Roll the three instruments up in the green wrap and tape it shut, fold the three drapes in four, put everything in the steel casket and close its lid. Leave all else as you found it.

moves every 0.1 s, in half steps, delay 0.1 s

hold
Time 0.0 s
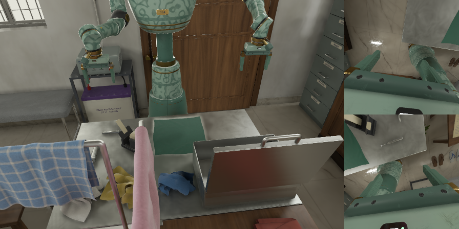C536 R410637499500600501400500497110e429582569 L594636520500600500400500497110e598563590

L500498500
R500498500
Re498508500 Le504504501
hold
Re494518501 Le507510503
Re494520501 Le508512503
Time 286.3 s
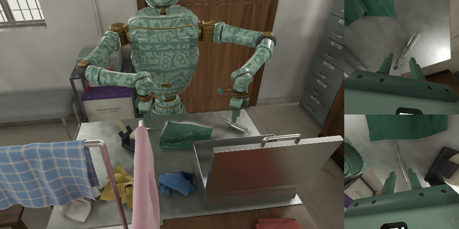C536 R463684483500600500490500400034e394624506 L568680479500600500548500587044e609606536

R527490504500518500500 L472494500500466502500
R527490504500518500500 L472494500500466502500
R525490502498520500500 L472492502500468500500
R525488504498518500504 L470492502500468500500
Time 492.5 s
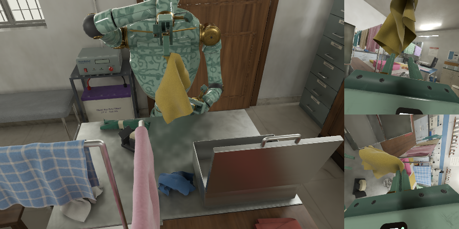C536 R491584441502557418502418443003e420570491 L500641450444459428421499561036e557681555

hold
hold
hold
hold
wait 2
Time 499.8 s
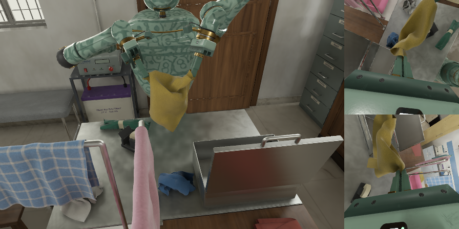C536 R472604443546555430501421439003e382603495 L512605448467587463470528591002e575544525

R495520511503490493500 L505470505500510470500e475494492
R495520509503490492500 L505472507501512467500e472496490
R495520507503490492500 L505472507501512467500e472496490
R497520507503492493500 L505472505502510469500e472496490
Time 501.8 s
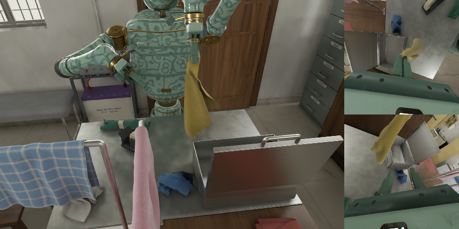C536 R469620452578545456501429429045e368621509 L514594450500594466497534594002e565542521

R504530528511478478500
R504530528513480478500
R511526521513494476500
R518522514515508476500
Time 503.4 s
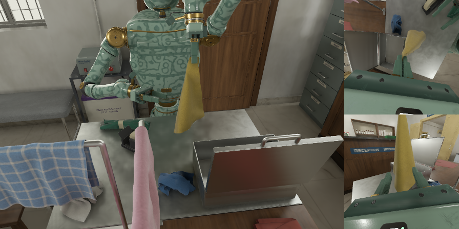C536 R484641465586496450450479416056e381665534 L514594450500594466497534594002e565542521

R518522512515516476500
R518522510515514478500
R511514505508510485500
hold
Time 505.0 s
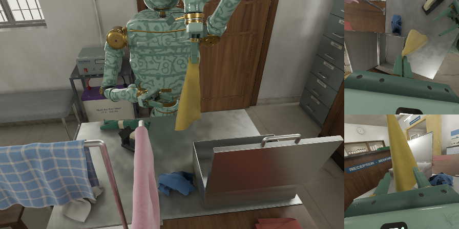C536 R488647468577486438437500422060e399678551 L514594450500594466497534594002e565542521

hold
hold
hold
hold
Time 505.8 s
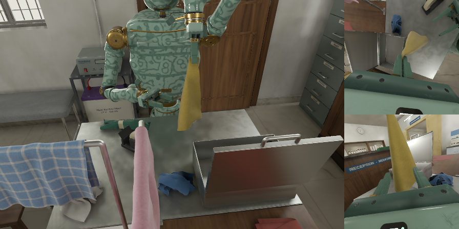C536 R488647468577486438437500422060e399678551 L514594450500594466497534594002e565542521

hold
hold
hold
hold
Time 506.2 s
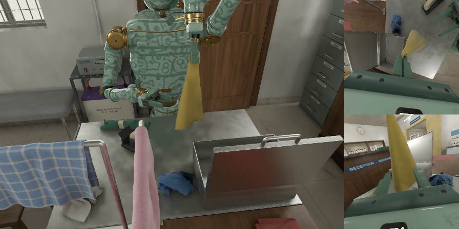C536 R488647468577486438437500422060e399678551 L514594450500594466497534594002e565542521

hold
hold
hold
hold
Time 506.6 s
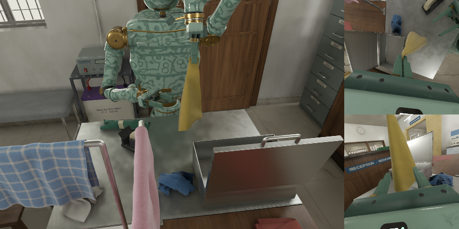C536 R488647468577486438437500422060e399678551 L514594450500594466497534594002e565542521

hold
hold
hold
hold
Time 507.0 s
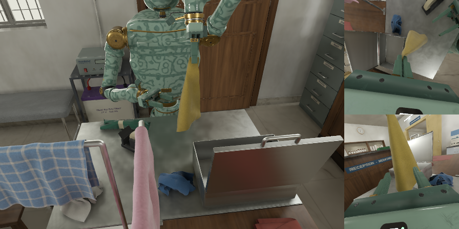C536 R488647468577486438437500422060e399678551 L514594450500594466497534594002e565542521

hold
hold
hold
hold
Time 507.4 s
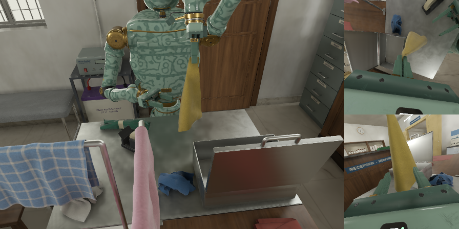C536 R488647468577486438437500422060e399678551 L514594450500594466497534594002e565542521

hold
hold
hold
hold
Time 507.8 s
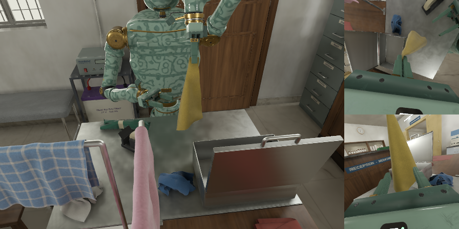C536 R488647468577486438437500422060e399678551 L514594450500594466497534594002e565542521

hold
hold
hold
hold
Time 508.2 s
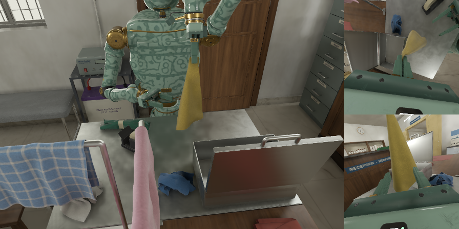C536 R488647468577486438437500422060e399678551 L514594450500594466497534594002e565542521

hold
hold
hold
hold
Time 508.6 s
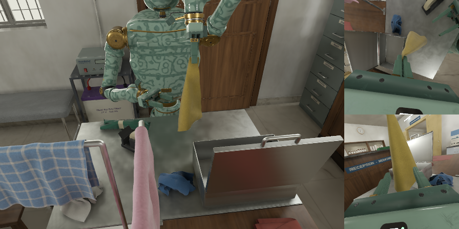C536 R488647468577486438437500422060e399678551 L514594450500594466497534594002e565542521

hold
hold
hold
L497498496494506489500e495504493
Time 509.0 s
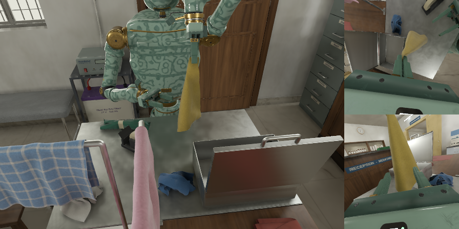C536 R488647468577486438437500422060e399678551 L514594450500594466497534594002e565542521

L497496490491514479500e492508485
L496496486490518475500e491512481
L496494486488518475500e491512481
L496494488488516475500e493512483
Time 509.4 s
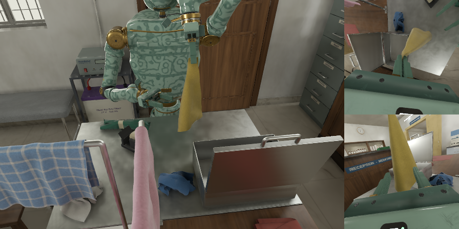C536 R488647468577486438437500422060e399678551 L514594448509591461510539592002e563543519

L496494488489516477500e493510483
L496494488489518477500e490506487
L496494488488518475500
L496494488488516475500
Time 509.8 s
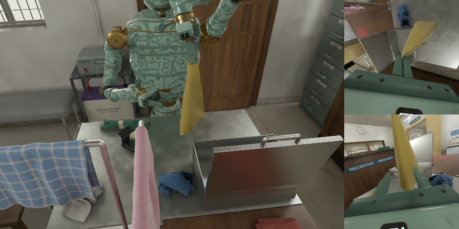C536 R488647468577486438437500422060e399678551 L513592445518585451529543586002e562546515

L494492487488516475500
L494492487490518475500
L494494489491518477500
L496494488489516477500
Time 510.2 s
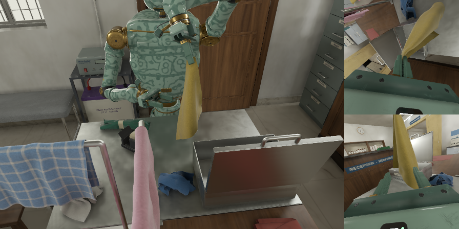C536 R488647468577486438437500422060e399678551 L512591442527577442548542577002e558545514

R500498502500500500497 L494492489488516475500
R500496500500508500497 L490494489488518475500
R500496498500516498500 L489496492489518477500
R502498498498520498500 L491496495489518477500
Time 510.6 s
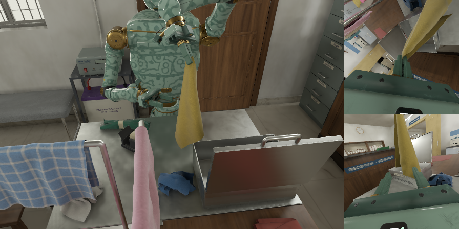C536 R488646468576486436436500423057e401679553 L510590439531566432564538566002e556546514

R500496498498520498500 L489496495488516475500
R498496498498520498500 L487496494488516475500
R498496498498520498497 L487498492489518477500
R500496498498520498500 L489498494489518477500
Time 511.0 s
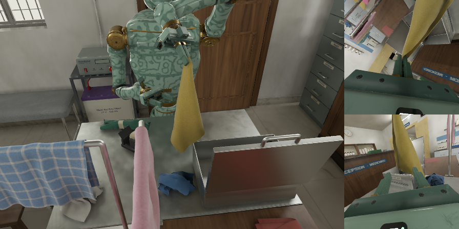C536 R488646467567485427427500432057e415682563 L508590438533556424577531556002e554546513

R500496498500518498500 L491496495491516477500
R500498500500512500500e531498520 L492498497494510485500
Re496502499
Re478502487
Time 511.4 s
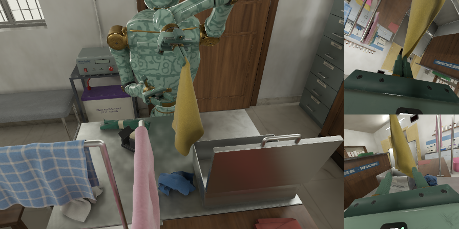C536 R488645466556483419418500443054e426682570 L506589436531545416587521544002e553547512

R500498500500504498500e489500494 L500498500497502496500
R500496500498510498500e524498515 L494496499494508487500
R500496500498514498500e538496525 L492498497493512483500
Re513498508 L493498497
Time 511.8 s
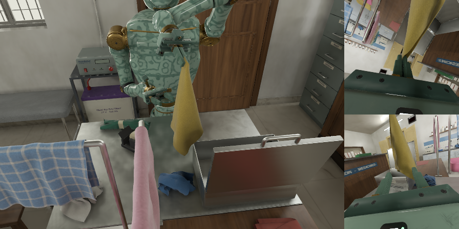C536 R488645466553482417416500446054e426682570 L505589436531541414590518540002e552547512

Re486502490
Re475504483
R500498500500500500497e473502482 L500498502498502498500
R500498502500506500500e495500497 L498498500495506493500
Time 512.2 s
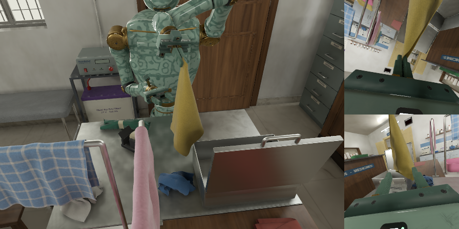C536 R488645466549482415413500450054e425682569 L504589435529538412592515537002e552547511

R498498500498514500500e536496523 L492498497494512485500
R500498500498512498500e538496523 L492498497494512485500
Re504500501 L496498499
R500500500500502500500e479504483
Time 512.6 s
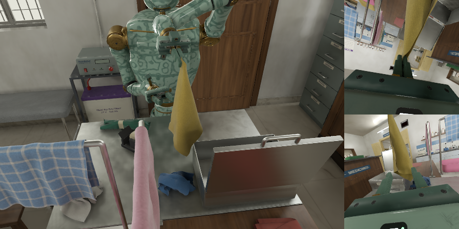C536 R488645466543481412410500456051e429682571 L503589435526532409595508530002e552548511

R498500500e468504476
Re470502476 L498498502500500498500
R500496500500506500500 L496498499495506491500
R500496500500514498500 L489498495491512483500
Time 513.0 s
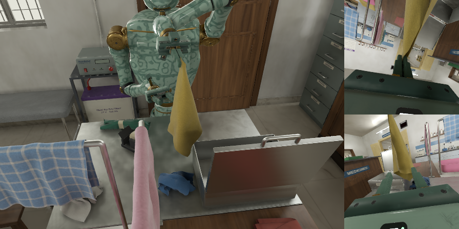C536 R488645466543481412410500457051e423683567 L503589435526532409595507530002e552548511

R500498500498512500500 L493498497494510487500
hold
L498500500500502498500
hold
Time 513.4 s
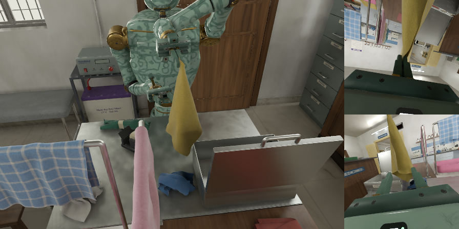C536 R488644466536480409407499463051e430682571 L501588434523526406597500524002e552548510

L500498502
hold
hold
hold
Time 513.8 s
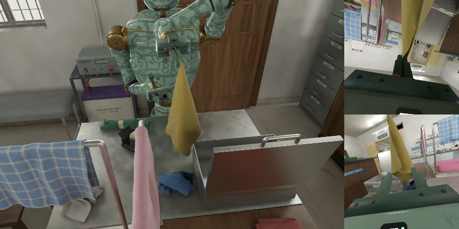C536 R488644466536480409407499463051e430682571 L501588434523526406597500523002e552548510

hold
hold
hold
hold
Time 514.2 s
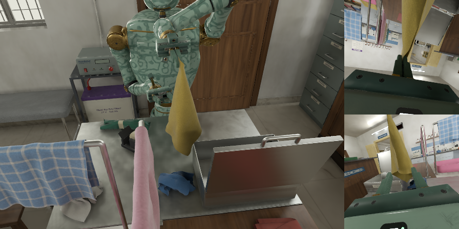C536 R488644466536480409407499463051e430682571 L501588434523526406597500523002e552548510

hold
hold
hold
hold
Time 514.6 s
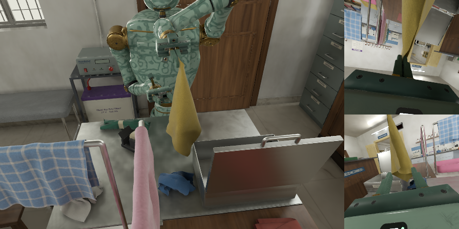C536 R488644466536480409407499463051e430682571 L501588434523526406597500523002e552548510

hold
R489502506500488498497
R479506511500478498496
R473508512500474500500
R473506512500472500500
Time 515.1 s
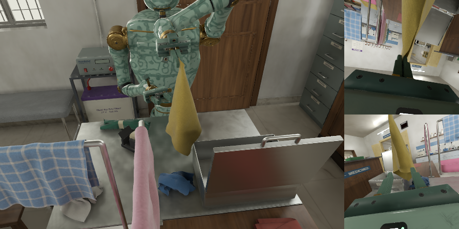C536 R485645467545479413411500453047e420682568 L501588434523526406597500523002e552548510

R475506512498472498500
R475506512498474498500
R485504508500484500500
hold
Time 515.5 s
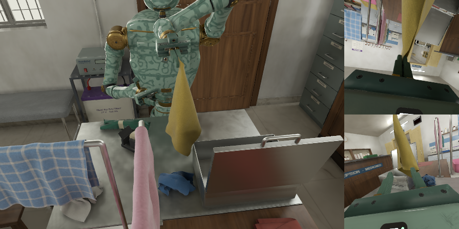C536 R479647470561479424422501437047e398679561 L501588434523526406597500523002e552548510

hold
R500500500
hold
hold
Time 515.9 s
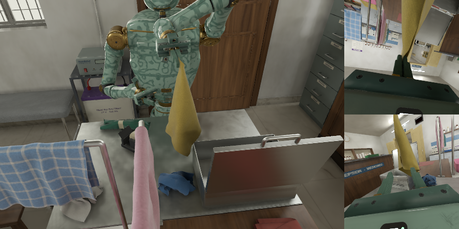C536 R479647470562479424423501437047e396678560 L501588434523526406597500523002e552548510

hold
hold
hold
R518492483509502509495
R536486467520504515500
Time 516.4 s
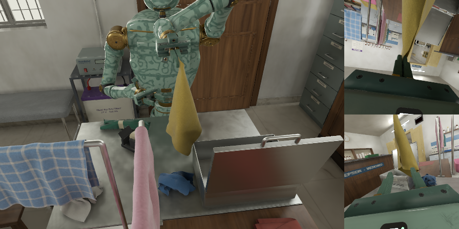C536 R479647470562479424423501437047e396678560 L501588434523526406597500523002e552548510

R543484459525506519494
R541484462525506521500
R541484464525504521496
R539486464523504519500
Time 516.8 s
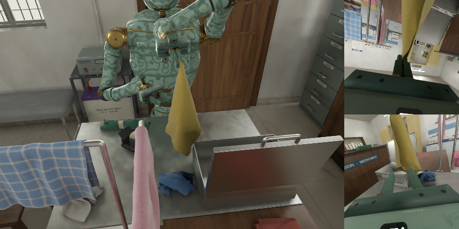C536 R488644461560499420420501440038e400676539 L501588434523526406597500523002e552548510

R535492465514502514500
R529500463
R527506464
R523506466
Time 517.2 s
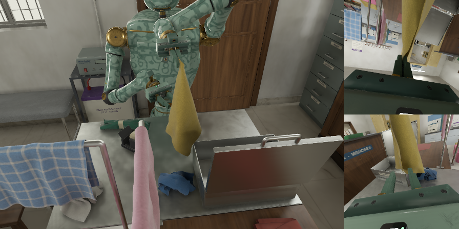C536 R495642453558514420419500442034e410673526 L501588434523526406597500523002e552548510

R515502480
hold
hold
R498498502500500500495
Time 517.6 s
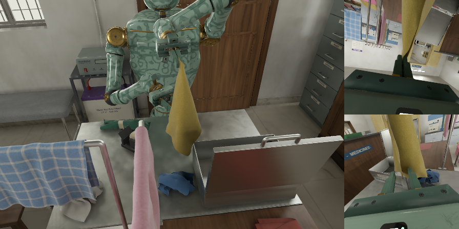C536 R499643448558514420419500442034e413672523 L501588434523526406597500523002e552548510

hold
R500498500500500500495
hold
R500498502500500500495
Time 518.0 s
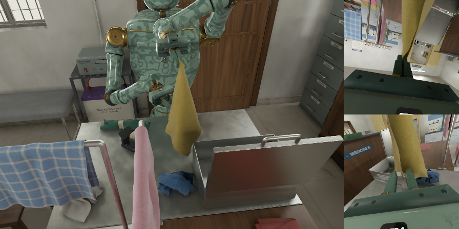C536 R499643448558514420419500442025e413672523 L501588434523526406597500523002e552548510

hold
hold
R500500500500500498495
hold
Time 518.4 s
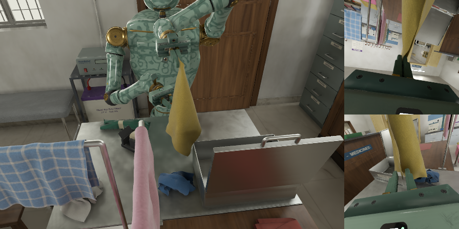C536 R499643448558514420419500442020e413672523 L501588434523526406597500523002e552548510

R500500502500500500495
hold
hold
R500498500500500500497
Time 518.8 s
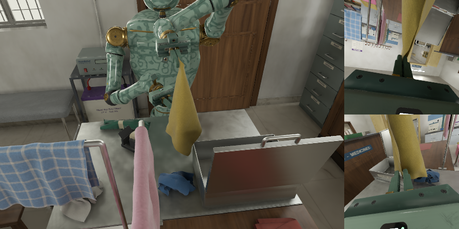C536 R499643448558514420419500442010e413672523 L501588434523526406597500523002e552548510

hold
R500498500500500500497
hold
hold
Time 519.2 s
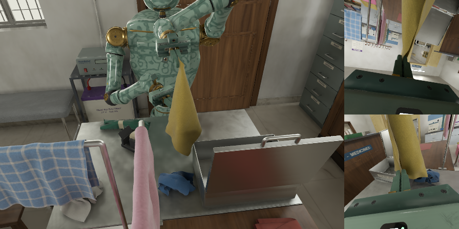C536 R499643448558514420419500442002e413672523 L501588434523526406597500523002e552548510

hold
hold
R497492507503496504504 L511502506502498514500
R494486513507492507500 L522504511506496525500
R494484515509490507500 L526504514506496529500
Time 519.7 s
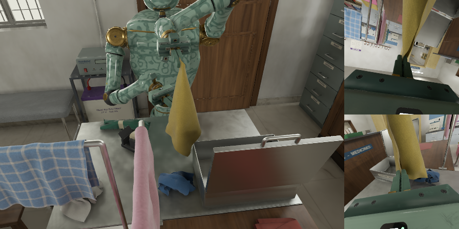C536 R498642449559516421420500440002e412671522 L503589435522528407597506525002e554548510

R494486513509490507500 L526504514507498531500
R492484513507490509500 L524504513507498531500
R494484513507490509500 L524506513507496531500
R494484513509490507500 L524506513507496531500
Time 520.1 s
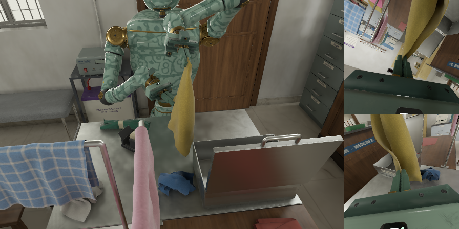C536 R497639452564524427425499434002e408667517 L508590437516537409592527527002e564549512

R492484513509490507500 L524504513507498531500
R492484515507490509500 L524504513507498531500e547508515
R494484515507490509500 L524504513507496531500
R498488512507492507500 L522504513506490529500
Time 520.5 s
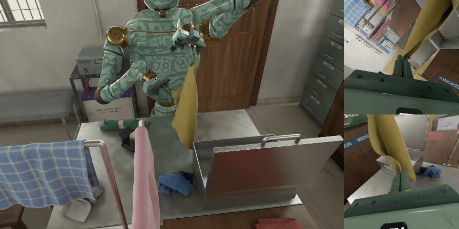C536 R495636454567531433429499429002e405662512 L513591440509544411584544531002e574551515

R503492510505494505500 L524506511506486529500
R505492509505494505500 L524508511506484527500
R508492511505494505500 L524508511504482528500
R505492509505494505500 L522508511504480530500
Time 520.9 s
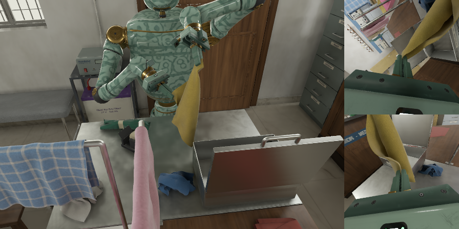C536 R496634457569538438433499425002e404658508 L519593442507550414567562542002e580553517

R505492509505494505500 L522508511504482530500
R505492509505494505500 L522508509504482528500
R505492509503494506500 L524508511506482529500
R505492509503494506500 L524508511506482529500
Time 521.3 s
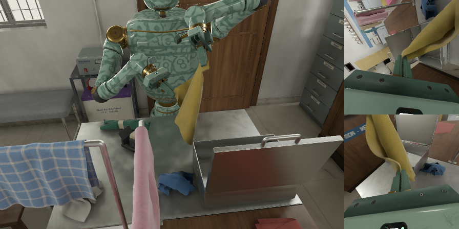C536 R497632459570543443437499423002e405655504 L524595444508555417545573552002e585554519

R506492511505494505500 L522506511504482530500
R506492511505494505500 L522508511504482528500
R505492509505494505500 L522508511506482527500
R505492509505494505500 L522508509506482529500
